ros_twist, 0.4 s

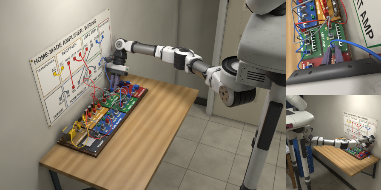R 870 -159 59, -1 59 -81, 100 0 0, 13. Base. Camera 150 935 959, 36 -72 -59, -90 -43 -3

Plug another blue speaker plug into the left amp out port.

twist: {linear: {x: 0.000, y: 0.001, z: -0.023}, angular: {x: 0.00, y: 0.00, z: 0.00}}
gripper: {position: 0.000}
cmd_vel: {linear: {x: 0.000, y: 0.000}, angular: {z: 0.000}}
